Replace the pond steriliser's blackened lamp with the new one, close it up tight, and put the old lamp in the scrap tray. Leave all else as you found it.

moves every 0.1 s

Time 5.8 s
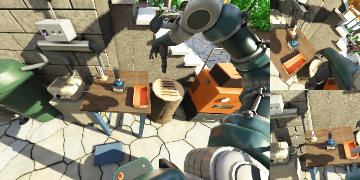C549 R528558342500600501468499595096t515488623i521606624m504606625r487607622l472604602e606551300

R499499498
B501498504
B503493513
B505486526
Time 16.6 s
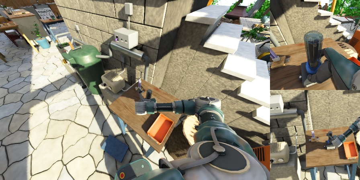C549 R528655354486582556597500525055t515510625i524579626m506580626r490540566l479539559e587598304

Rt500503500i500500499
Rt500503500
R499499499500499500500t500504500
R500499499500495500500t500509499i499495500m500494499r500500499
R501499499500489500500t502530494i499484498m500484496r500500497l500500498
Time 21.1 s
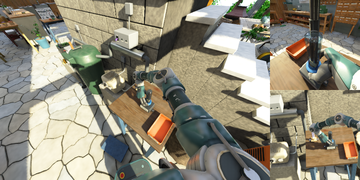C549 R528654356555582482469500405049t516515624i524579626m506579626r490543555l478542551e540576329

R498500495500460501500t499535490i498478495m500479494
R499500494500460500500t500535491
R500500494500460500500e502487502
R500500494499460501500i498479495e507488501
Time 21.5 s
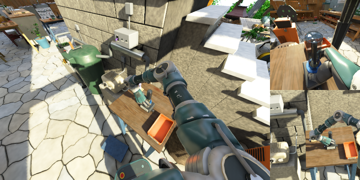C549 R528654355555581517529500404049t515515624i524578626m506579626r490543555l478542551e539568330

R501500494499460501500e508488501
R502500494499460501500e511491501
R502500494499460500500e515493500
R503500495499460500500e519495499
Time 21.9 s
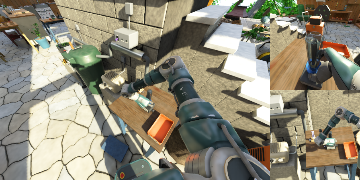C549 R528654355536582545578500438049t515513624i524577625m507578626r490543555l478542551e545563330

R503500495499461500500e524500498
R504501496499461500500e531504496
R504500496499460500500i498482496m499482494e539508493
R504500497500461500500e543508490
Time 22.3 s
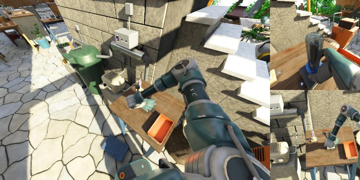C549 R528654355504582557600500493049t515513624i524576625m506577625r490543555l478542551e558563328

R504500497500461500500e545505487
R504500498500462500500e549505482
R503500498500469500500e546504481
R503500497500477500500e535502483
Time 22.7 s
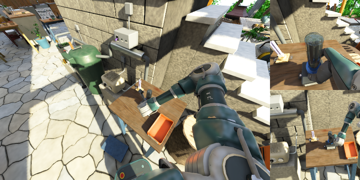C549 R528654355476582552590500543049t515513624i524576625m506577625r490543555l478542551e577565322

R502500497500488500500
R501500497500496500500
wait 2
Rt500520497i499491499m500491498
Rt499500500i500499500m500499500
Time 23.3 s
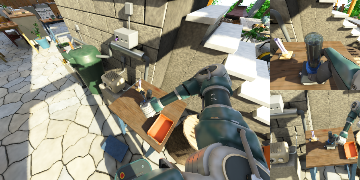C549 R528654355472582550587500549050t516512624i524577625m506578625r490543555l478542551e582565319

Rt500499500i500501500m500501500
Rt500499500i500501500m500501500
Rt499499500i500502500m500502500
Rt499498500i500502500m500503500
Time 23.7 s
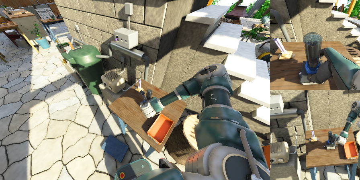C549 R528654355472582550587500549056t516509625i525579626m506580626r490543555l478542551e582565319

Rt499494500i499508500m500508500r500498504l500499501
Rt499491500i499512500m500511500l501498505
Rt499494500i499509500m500508500r500498507l500499504
Rt500498500r500500504l500499503
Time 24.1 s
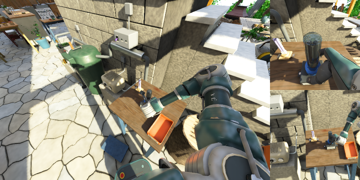C549 R528654355472582550587500549074t515501625i524590626m506591626r490541562l478540555e582565319

R498499499500505500500t500501500r500500504l500500502
R497499499500513500500
R496500500500523499500r500500502l501500502
R495500499500533499500r500500502
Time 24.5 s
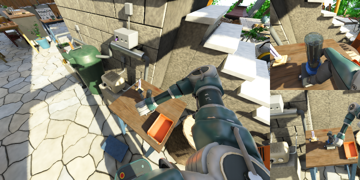C549 R528654355486582555597500525074t515502625i524591626m506591626r490541565l479540558e576568322

R494499498500539499500l500500502
R495499498500541499500r500499501
R496500499500541499500e467511508
R496500500500541499500e463498510
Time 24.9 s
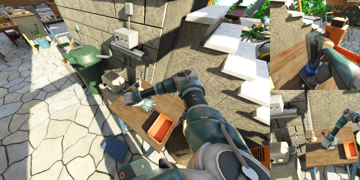C549 R527654355521582553593500464073t515502625i523591626m506591626r490540566l478540559e562575326

R495499501500541499500e464492509
R495499501500541499500e469494506
R497499501500541500500e477501503
R498499502500541500500e481505501
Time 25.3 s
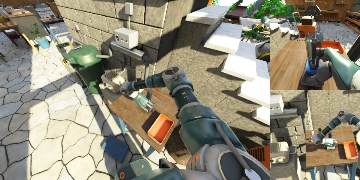C549 R527654355548582531554500416073t515502625i523591626m506591626r490540566l478540559e549573329

R498500503500540500500e483507500
R498500503500540500500
R498499503500541499500
R500499503500541499500
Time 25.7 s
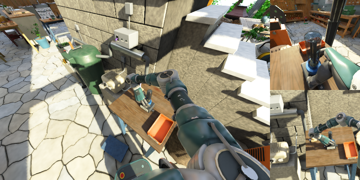C549 R527654355558582497495500400073t515502625i523591626m506591626r490540566l478540559e543578328

R501500503500540500500
R502499503501540500500
R502499503501540499500
R503499502500540499500
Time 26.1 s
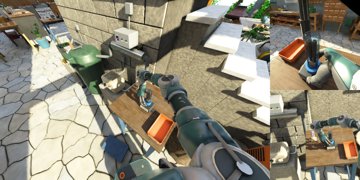C549 R527654356545582464438500422073t515502625i523591626m506591626r490540566l478540559e545583326

R503499501500540500500
R504499500501541500500
R504498499501541499500
R505498499500541499500
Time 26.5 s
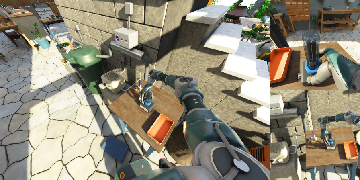C549 R528654356516582445404500473073t515502625i523591626m506591626r490540566l478540559e563583323

R504498498500541500500
R503499497501541500500e558490474
R503499497501541499500
R503499496500541499500
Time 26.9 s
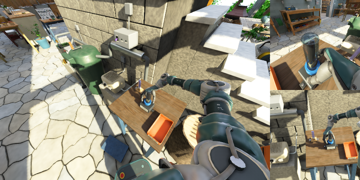C549 R528654356481582446406501534073t515502625i523591626m506591626r490540566l478540559e588579312

R503499495500541500500
R502500494501541500500
R501500494501541499500
R501501493500541499500
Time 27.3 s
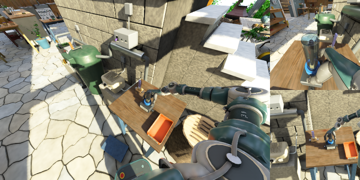C549 R528654356453582467443501582073t515502625i523591626m506591626r490540566l478540559e605573298

R501500494500535499500
R499499496500523500500
R497499497500515501500
R497500497500513500500
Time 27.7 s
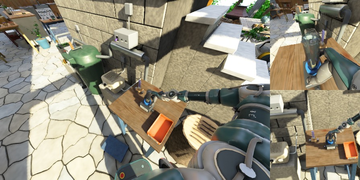C549 R528655356444582485474500597073t515502625i523591626m506591626r490540566l478540559e609566294

R498498497500513500500
R500499497500514499500
R500500496500516499500e496490507
R500499496500523499500e499500502
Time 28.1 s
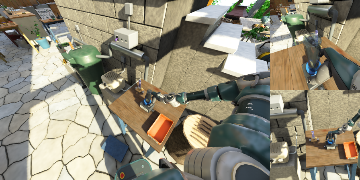C549 R528654356442582499498500600073t515502625i523591626m506591626r490540566l478540559e606558299

R500500495500531499500e499508501
R500500494499536499500e495516504
R499501495499539499500e490525509
R499501496500541498500e482530516
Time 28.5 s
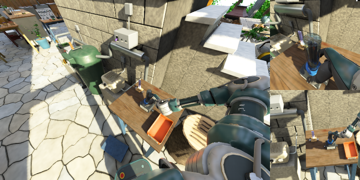C549 R528654356448582525544500590073t515502625i523591626m506591626r490540566l478540559e604564302

R497500496500541498500e477535518
R496499496501538499500e476538515
R496500497501534499500e476538511
R496499499501530500500e478541504
